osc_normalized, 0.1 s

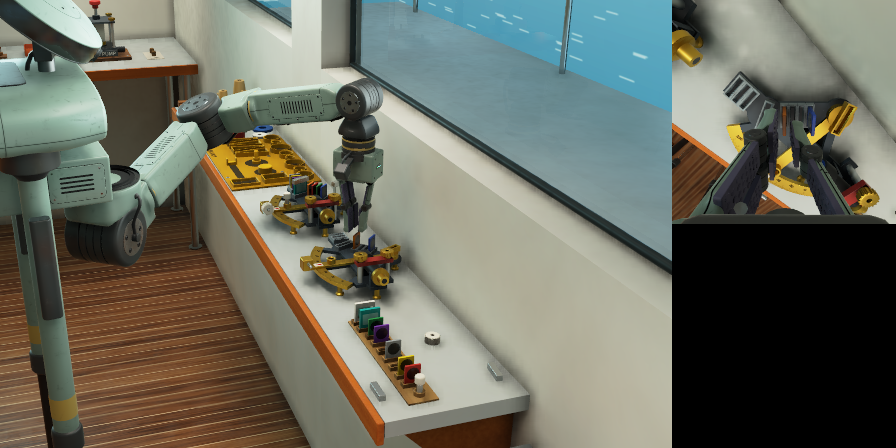R 699 -46 88, 0 1 -100, 64 -77 0, 12. Base. Camera -29 -1547 776, 38 84 -38, 91 -41 1

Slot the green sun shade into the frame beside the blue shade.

[-0.017, -0.053, 0.027, 0.000, 0.003, -0.042, 0.80, 0.000, 0.000, 0.000]
